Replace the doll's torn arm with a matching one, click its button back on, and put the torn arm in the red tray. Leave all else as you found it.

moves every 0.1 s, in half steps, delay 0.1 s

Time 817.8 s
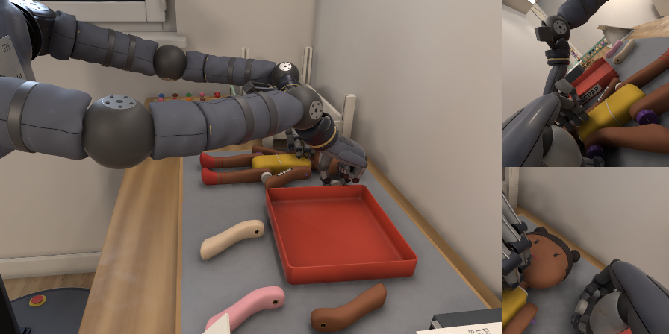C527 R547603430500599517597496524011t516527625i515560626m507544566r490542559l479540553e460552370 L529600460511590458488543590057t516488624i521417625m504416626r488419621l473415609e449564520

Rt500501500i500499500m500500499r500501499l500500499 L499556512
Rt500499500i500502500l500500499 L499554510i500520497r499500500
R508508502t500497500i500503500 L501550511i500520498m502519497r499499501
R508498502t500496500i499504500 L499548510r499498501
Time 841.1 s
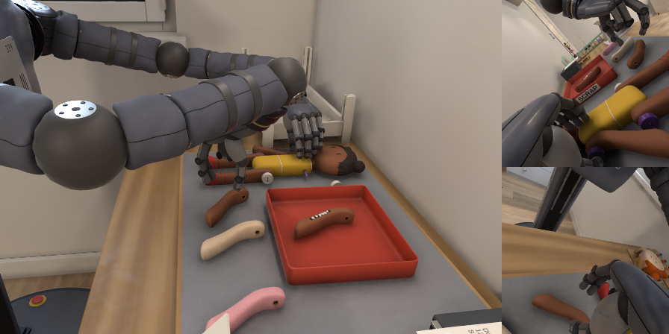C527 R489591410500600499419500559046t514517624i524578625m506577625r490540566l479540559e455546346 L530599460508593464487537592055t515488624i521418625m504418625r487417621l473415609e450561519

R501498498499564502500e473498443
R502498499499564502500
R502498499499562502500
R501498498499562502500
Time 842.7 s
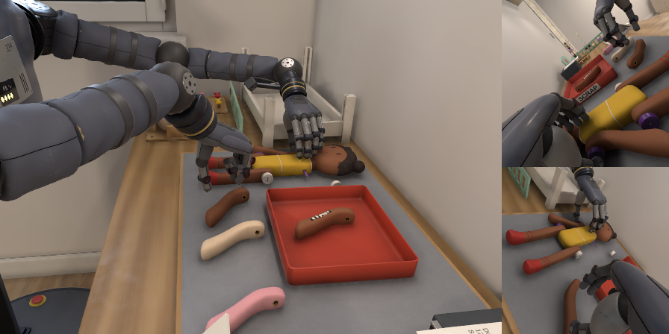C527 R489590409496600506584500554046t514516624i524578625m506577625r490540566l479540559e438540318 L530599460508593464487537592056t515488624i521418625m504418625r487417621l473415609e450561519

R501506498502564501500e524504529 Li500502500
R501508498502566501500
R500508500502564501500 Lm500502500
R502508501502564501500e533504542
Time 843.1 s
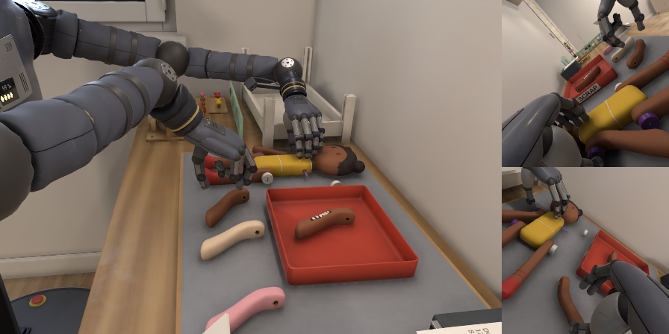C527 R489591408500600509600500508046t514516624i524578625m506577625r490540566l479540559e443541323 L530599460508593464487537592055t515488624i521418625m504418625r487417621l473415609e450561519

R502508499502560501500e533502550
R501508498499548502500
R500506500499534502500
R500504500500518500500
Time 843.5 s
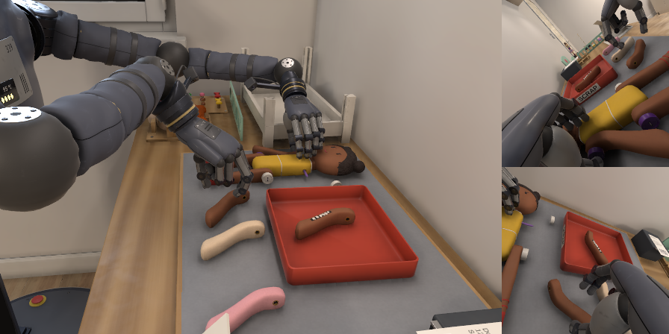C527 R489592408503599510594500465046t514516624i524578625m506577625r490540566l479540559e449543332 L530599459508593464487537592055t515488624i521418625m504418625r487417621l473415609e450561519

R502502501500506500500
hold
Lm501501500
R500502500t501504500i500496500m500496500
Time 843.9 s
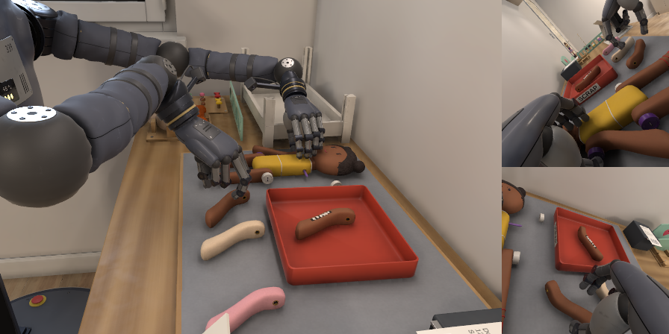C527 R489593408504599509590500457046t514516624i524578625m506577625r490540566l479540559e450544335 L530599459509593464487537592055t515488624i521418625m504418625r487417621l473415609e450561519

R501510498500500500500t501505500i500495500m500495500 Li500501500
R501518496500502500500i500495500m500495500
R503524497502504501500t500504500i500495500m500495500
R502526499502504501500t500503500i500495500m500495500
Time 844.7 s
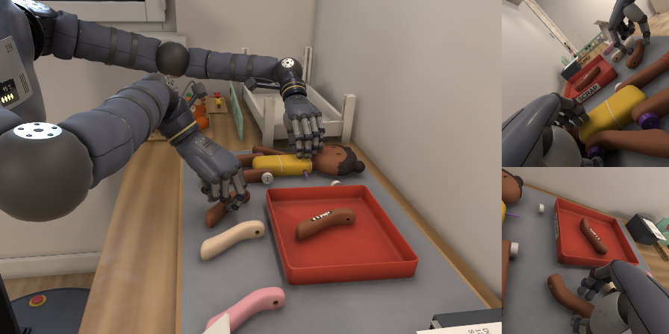C527 R489600407504599510589500455027t515524624i524567625m506566625r490540566l479540559e450548335 L530599460509593464487537592055t515488624i521418625m504418625r487417621l473415609e450561519

R502510501t500504500i500495500m500495500
Rt500504500i500494500m500495500
Rt500504500i500494500m500495500
R502498499t500499500i500494500m500499500 Li500501500
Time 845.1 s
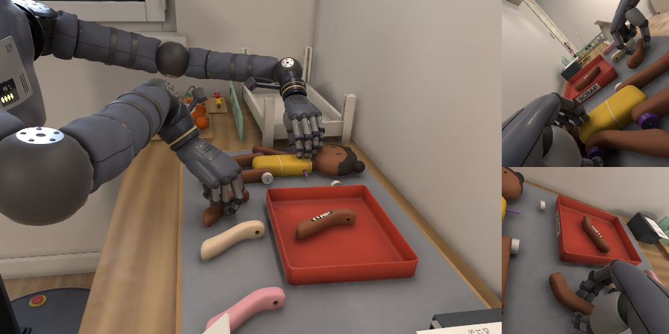C527 R489602408505599510589500455018t515528624i524561626m506561626r490540566l479540559e450549335 L530599460509593464487537592055t515488624i521418626m504418626r487417621l473415609e450561519

R502484499t500505499i499497499m500497499e501484496
R502464501t501517495i498494497m500493496r500500498l500500498
R504446501500502500500t503528490i498490495m500488494r500500497 Li500501499m499501499
R511440505500504500500t503529490i498488495m499487494l500500497
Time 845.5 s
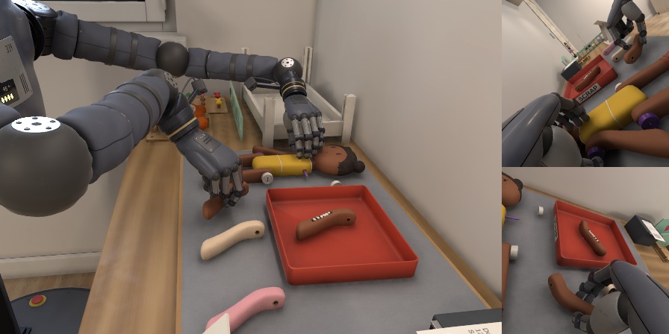C527 R489597408505599510589500455015t515529624i524559625m506559625r490540565l479540558e450546334 L530599460509593464487537592055t515488624i521418626m504418626r487417621l473415609e450561519

R536456522500514500500t503528490i498486495m499487494r500500497
R562478539499528502500r500500497l501500498e535484571
R578492549499534502500l501501498
R582498552500534500500m499486493r500500497l500501498
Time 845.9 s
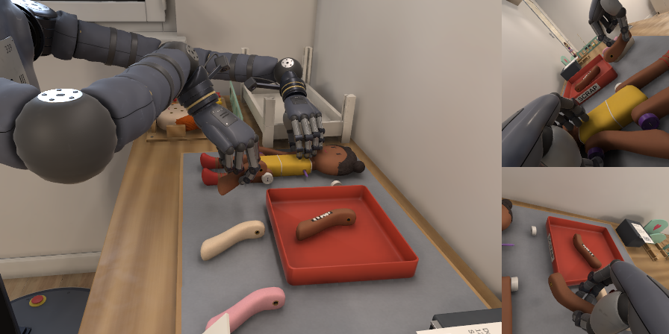C527 R499588413505599509582501442014t515530624i525558625m506559625r491540561l479540556e454542343 L530599459508593464487537592055t515488624i521418625m504418625r487417621l473415609e450562519

R580502552501534498500 Lm500502501
R576504549499534498500r500500497l500500498 Li501502501
R568516542498530499500
R555530535500524500500r499501498l500501498
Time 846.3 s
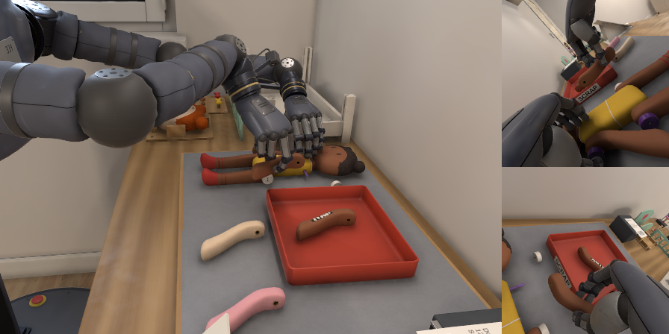C527 R515589424507600507564501423014t515530624i525558625m506559625r491540559l479541553e460542365 L530599459509593464487537592056t515488624i521418625m504418625r487417621l473415609e450562519

R534546519501514498500e498516547 Lm500502500
R513554505
R502550499r500501499l500501499
R501540498
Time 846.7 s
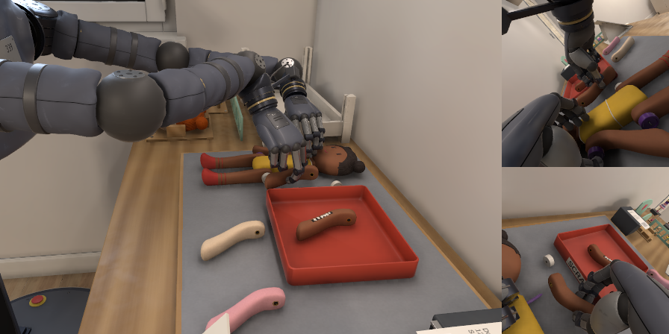C527 R521598428508600506557501418014t515530624i525558625m506559625r490541557l478542552e461545377 L530599459509593464487537592056t515488624i521418626m504418625r487417621l473415609e450561519

R502522499
Rm499487494r500502499 Li500502500m500503500
R500502500
hold
hold
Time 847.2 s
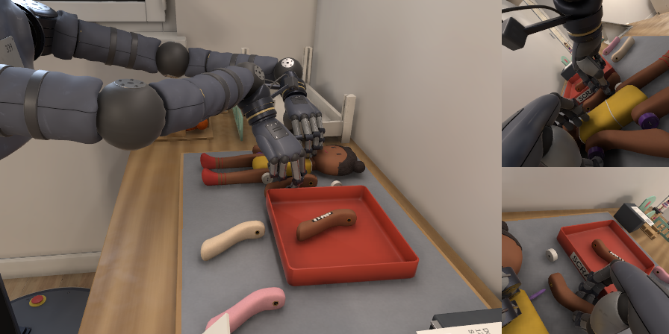C527 R521602428508599506558500418014t515530624i525558625m506559625r490543556l478542551e460548377 L530599459509593464487537592056t515488624i521418626m504418625r487417621l473415609e450561519

Li500502500
R501502504 Lm501503500
R497504510500496500500
R496504514500492500500
R500504515500488500500
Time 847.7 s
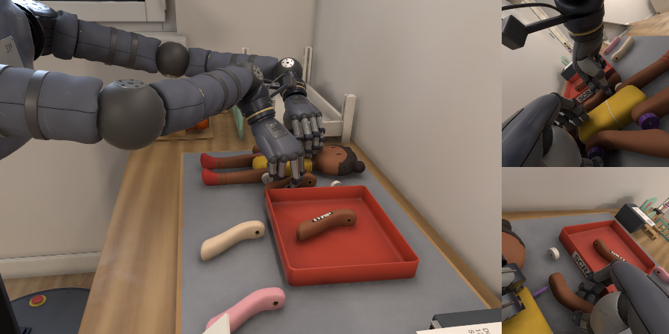C527 R521602429509599506559500419014t515530624i525558625m505559625r490543556l478542551e460549378 L530599459509593464487537592055t515488624i521418626m504418625r487417621l473415609e450561519

R502504517500484500500
R503504519500484500500 Lm500502500
R503504519502486501500 Li500502499
R501504519501488502500
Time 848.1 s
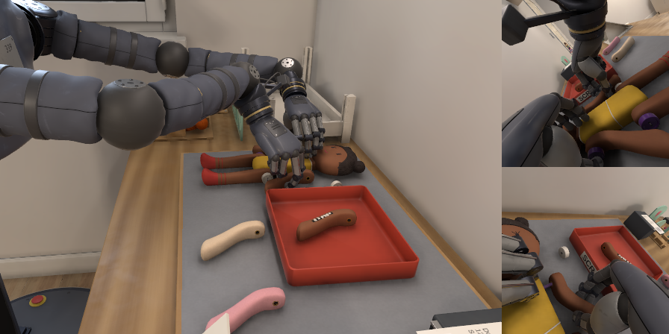C527 R521602433508599507567500426014t515530624i525558625m505559625r490543556l478542551e460548378 L530599459509593464487537592055t515488624i521418626m504418625r487417621l473415609e450561519

R502504515499492502500
R501504511500496500500
hold
hold
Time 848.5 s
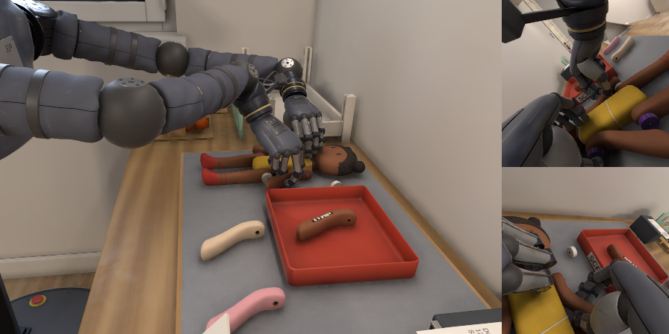C527 R521602435507599508571500429014t515530624i525558625m505559625r490543556l478542551e460548379 L530599459509593464487537592055t515488624i521419625m504418625r487417621l473415609e450561519

R502504501t503521493i497489496m500490496 Li500502500
R502504499t501507498i499496499m500497499 Li500502501
Rt500499500i500501500m500501500 Lm499502500
R505502497t500498500i501502500m500502500
R505490497t500497500i500503500m500503500
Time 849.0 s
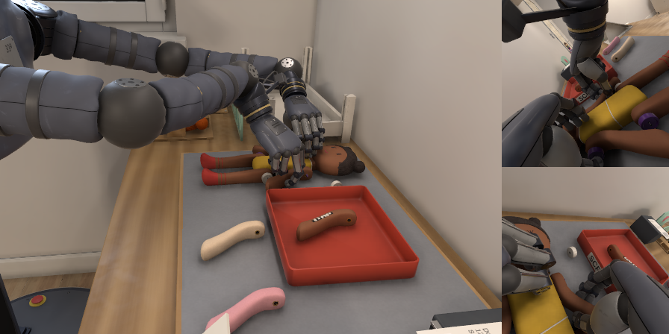C527 R521602435507599508571500429017t515528624i524560626m506560626r490543556l478542551e460548379 L530599459509593464487537592055t515488624i521418625m504418625r487417621l473415609e450561519

R505476497t500497500i500504500m500504500 Lm500502500
R512464493t500495500i500508500m500507500r500498504l501498503e503472497
R520458489t500498500i500507500l501497504
R520460487i499505500r500498507l500499503
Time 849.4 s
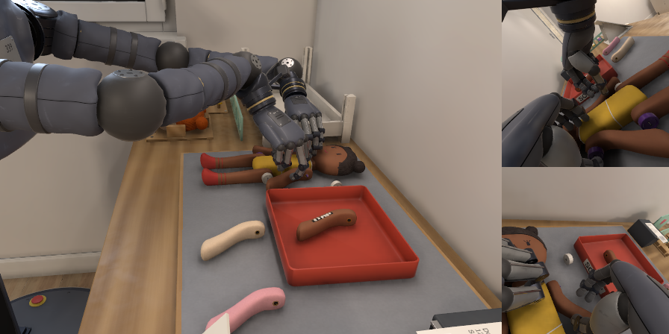C527 R523596434507599508571500429027t515524624i525566626m506566625r490542558l479541552e461545378 L530599459508593464487537592055t515488624i521418626m504418625r487417621l473415609e450561519

R518470488t500501500r500500504l501498503
R512484493r500500502l501498503
R505496497r500500502l501498503
Rm501501500l500500502
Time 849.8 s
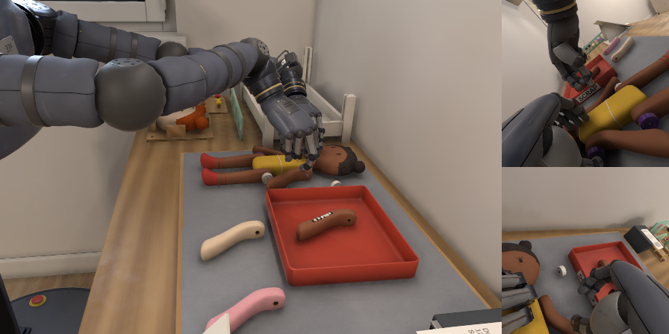C527 R526591432507599508571500429029t515525624i524569626m506568626r490541563l479538557e461542378 L530599459508593464487537592055t515488624i521418626m504418625r487417621l473415609e450561519

Rr500500502
Rr500500502l500500501
Rt500496501i500505501m499496497l500500501 Lm501501501
Rt500485502i498517502m498483486
Rt500473501i496529501m499476469l500501501
Rt500469498i495530497m501479460
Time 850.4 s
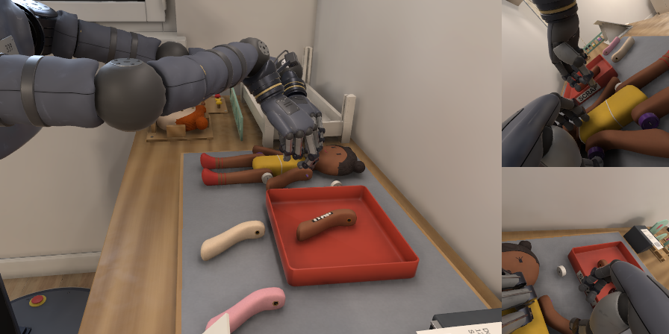C527 R526591432507599508571500429038t515516626i523580628m505558617r490541565l479538559e461541377 L530599459509593464487537592055t515488624i521418626m504418625r487417621l473415609e450561519

Rt500477497i494520496m501492468r500499501 Lm500501500
Ri495508497m501499480
Rm500500491
Rm500500495
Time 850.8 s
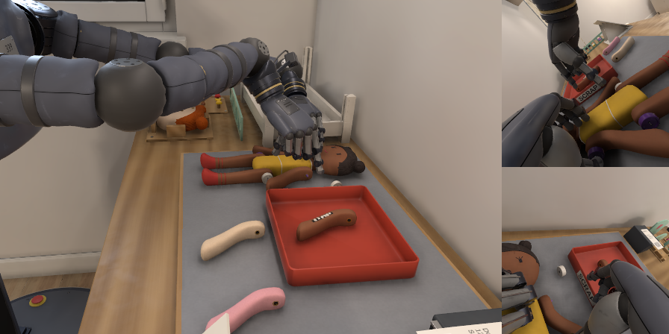C527 R526591432507599508571500429070t515489623i516603625m506544577r490540566l479539560e461542377 L530599459509593464487537592055t515488624i521418626m504418625r487417621l473415609e450561519

R502500501500498500500t500503501i500496501
R506502500500492500500t500512501i500488501
R513504497502486499500t500515501i500488500
R520506495504478499500t500512500 Li500502499
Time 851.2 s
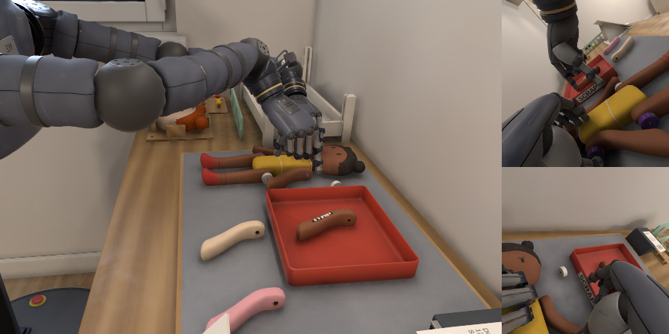C527 R527591432507599508574500432059t515496625i515594627m506544574r490540567l479539560e461541377 L530599459509593464487537592055t515488624i521418626m504418625r487417621l473415609e450561519

R525504492504474499500t500510499i500492499
R524506494504472499500t500508500
R524506494504470499500t500509500i500490500m500500499r500500499l500500499
R526506494505470497500t500504500i500496500m500499500l501500500 Lm500500501
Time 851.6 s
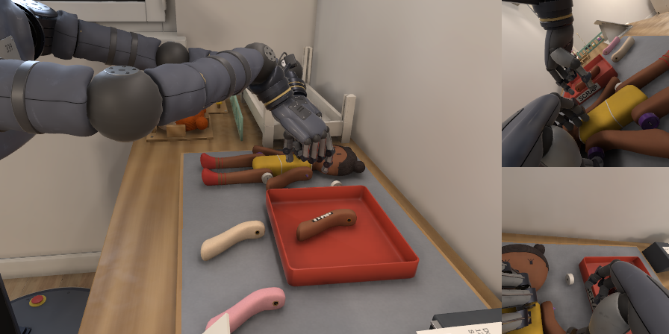C527 R531592431506599513586502448041t515509624i515585625m506544574r490540566l479539560e461543371 L530599459509593464487537592055t515488624i521418625m504418625r487417621l473415609e450561519

R527504492505470497500t500504500i500496500l501500500
R526506494504470499500t500509500i500491500m500500499 Li500502501
R526506494504472499500t500501500i500498500m500501500l499500500e498502483
R524506494505472497500t500507499i500492499e497504481
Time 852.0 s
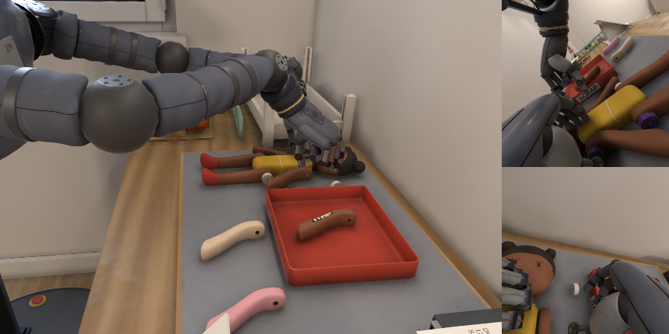C527 R537593430503599517595502470029t515516624i515576625m506543573r490540566l479539559e460544366 L530599459509593464487537592055t515488624i521418625m504418625r487417621l473415609e450561519

R525504492505470497500t500497500i500504500m500500501e498506483
R526506494506470500500e497508489
R526506494506470500500l501500500
R526506494505472497500
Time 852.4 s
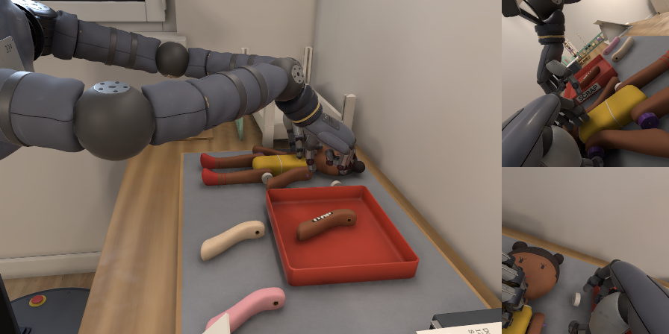C527 R542593429500598521600502492031t515515624i515578625m506544574r490540566l478539559e460545363 L530599460509593464487537592055t515488624i521418626m504418626r487417621l473415609e450561519

R524506494505472497500 Li499502500
R520506495502476499500
R515506498502482499500
R510502501502490501500
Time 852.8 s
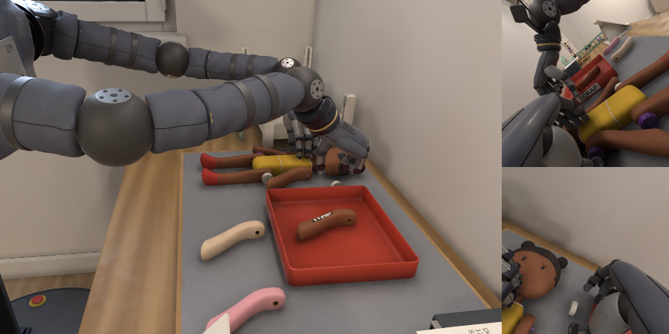C527 R547594428497597523599500512032t515514624i515579625m506544574r490540566l479539559e460548364 L530599460509593464487537592055t515488624i521418626m504418625r487417621l473415609e450561519

hold
hold
Li500502500m501501500
R502504499t500505500i500496500
R502510501t500506500i500495500
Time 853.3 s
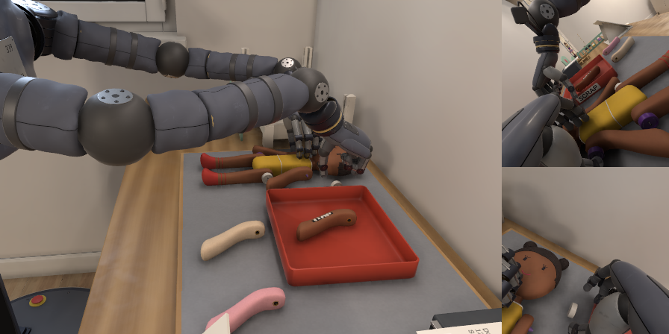C527 R547594428496597524599500514032t515514624i515579625m506544574r490540566l479539559e460548365 L530599460509593464487537592055t515488624i521418626m504418625r487417621l473415609e450561519

R501516502501500498500t500506500
R501522504t500504500i500495500
R501526502500498500500t500504500i500496500 Lm500501500
R501526502i500496500
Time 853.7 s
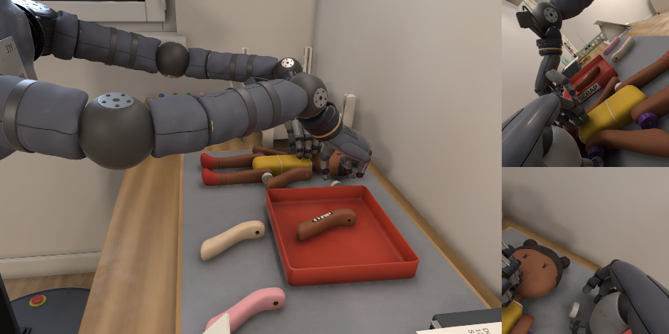C527 R547597428497597524599499514024t515520624i515574625m506544574r490540566l479539559e459550365 L530599459509593464487537592055t515488624i521418626m504418625r487417621l473415609e450561519

R502524501t500504500i500496500
R502522501t500504500i500496500
R500518500t500504500i500496500
R500510500t500504500i500496500
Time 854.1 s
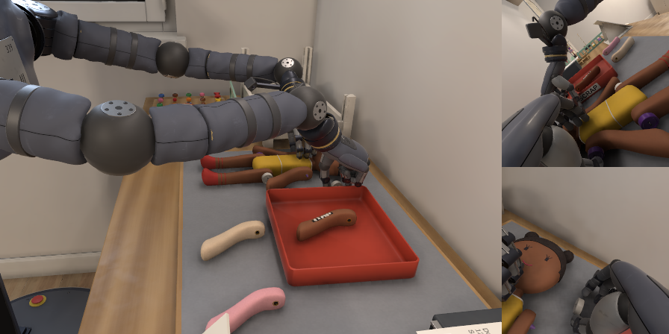C527 R547602428497597524599500515017t515524624i516569625m506544574r490540566l479539559e459552366 L530599459509593464487537592055t515488624i521418626m504418625r487417621l473415609e450561519

Rt500504500i500496500 Lm499501500
R502504501t500504500i500496500 Li500501499
R499504502t500504500i500495500
R484500504500504500500t500501500i500499500
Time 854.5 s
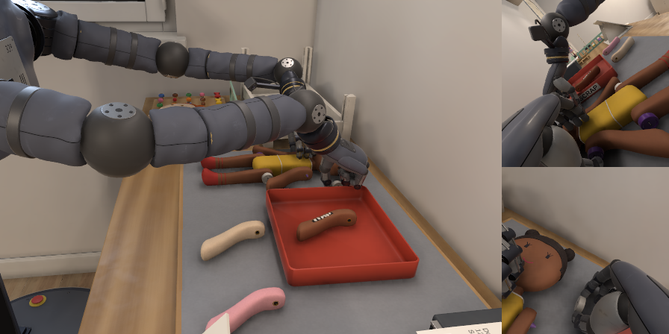C527 R547603428497597524599499515011t515529625i516566626m506544574r490540566l479539559e459553367 L530599459509593464487537592055t515488624i521418625m504418625r487417621l473415609e450561519

R467500508500506500500t500505498i500495498m500500499e495494464 Li501502500
R454500511500506500500t501509497i501491497m500500497r500500497l500500497e493492457
R448500516501508502500t501511497i501489497
R457502522501506502500t500510498i501491498m500500497r500500497l501500497 Li501502501
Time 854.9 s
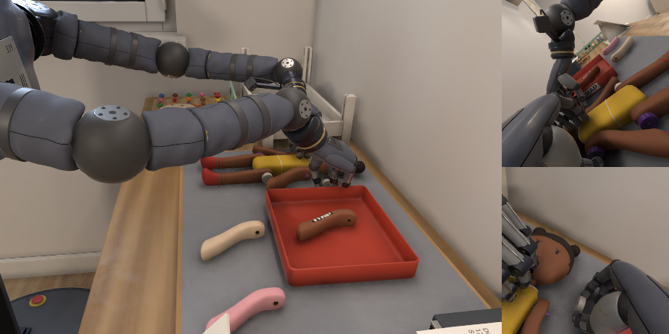C527 R541603430498597524599499512009t515529624i516564625m506544573r490540565l479539559e458552360 L530599459509593464487537592055t515488624i521418625m504418625r487417621l473415609e450561519

R471502524500504500500t500510497i501490497m500500497r500500497l501501498
R488502515t500509498i501492498m500500497r500500497l501501498
Rt501505499i501495499m500500497l500500498
Rt501504499i501497499m500500497r500501498l500500498 Li500502500m500502500
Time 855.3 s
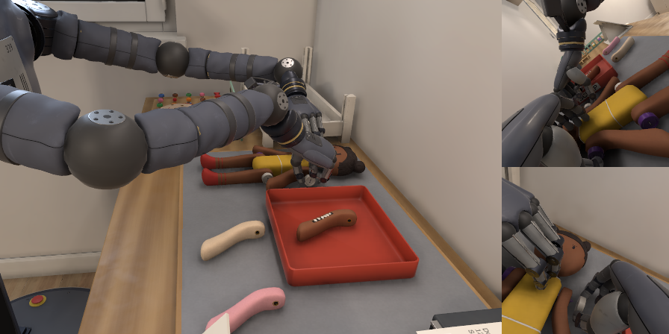C527 R534603434499597524600499508009t515530624i515564625m506544569r491540561l479540555e458552358 L530599460509593464487537592056t515488624i521418625m504418625r487417621l473415609e450561519

Rm500500497
Rt500504499i500496499m500500499l500501499 L500510500
Rr499501500l500501500 L500498500
L500488500
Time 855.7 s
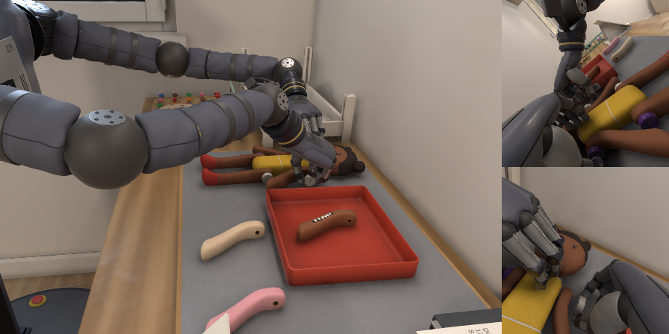C527 R534603434499597524600499508010t515530624i516565625m506544566r491541559l479540553e458553358 L530599459508593464487537592055t515488624i521418625m504418625r487417621l473415609e450561519

R500500500 L502486499
Li500499500m500499500
L501502496
L501510496
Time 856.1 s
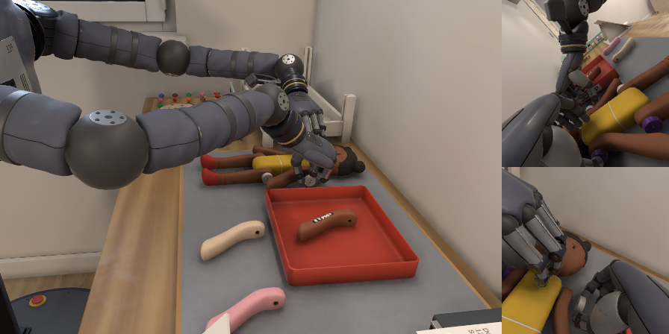C527 R534603434499597524600499508010t515529624i515565625m506544566r490541559l479541554e458552358 L530597459508593465487536592054t515488624i521420625m504419625r487417621l473415609e451560519

L501516498
L501518498
L500516500
Lr500501501
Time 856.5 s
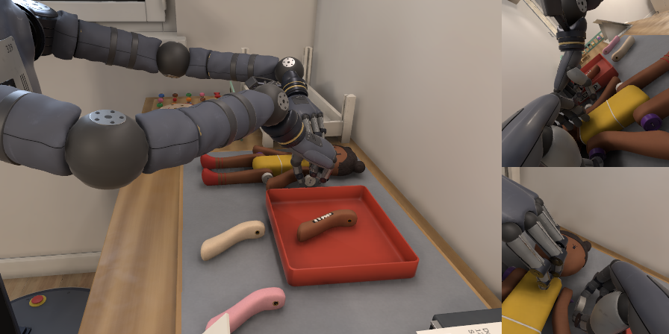C527 R534603434499597524600499508010t515529624i515565625m506544566r490541559l479541554e458552358 L530599459509593465487536592055t515488624i521418625m504418625r488417621l473415609e451561519

L501514498
Li499500500r500502501
Rt500506498i501494498
R501500502503498503500t500508498i501492498m500501499r500501499l500500499 Lm501500500r500503500
R502498507505494503500m500501498r500501498 Li500501500
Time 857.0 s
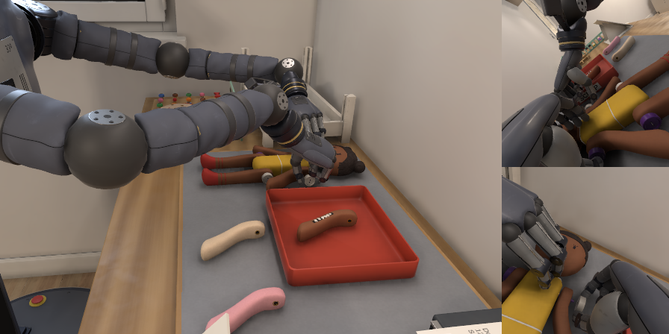C527 R534603434499597524600499508010t515530624i515564625m506544566r490541559l479541554e458553358 L530599459509593464487537592056t515488624i521418625m504418625r488416622l473415609e451562519

R502500507i501492498l500501498
R500502506502498501500m500500498r500501498 Lr499504501
R501504504t501508498r500501498
R501504502
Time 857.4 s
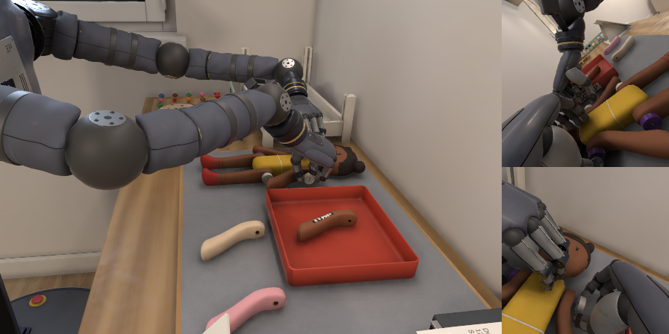C527 R534603436497596527599500511010t515530624i515564625m506545564r490542557l478542552e458553359 L530599459509593464487537592056t515488624i521418625m505418625r488416621l473415609e451562518

R503504503 Lt500500501m499500500
R503506503 Lr500504500
R501504502 Lt500499501
R501500504
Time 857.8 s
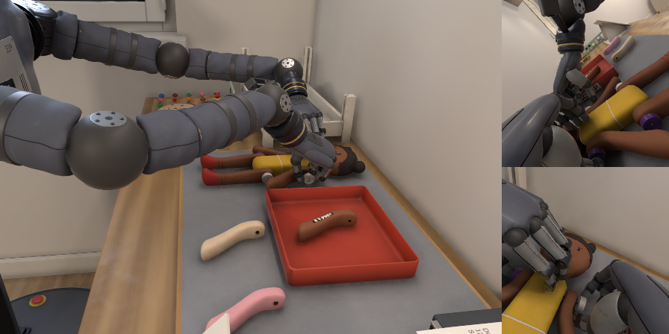C527 R534603436497596527599500511009t515530624i515564625m506545563r490543556l478542551e458553359 L530599459509593464487537592056t515489625i521418625m504418625r487417622l473415609e451562519

R501500504
R500500506 Lr499505500
R500500506 Lt500498499
hold
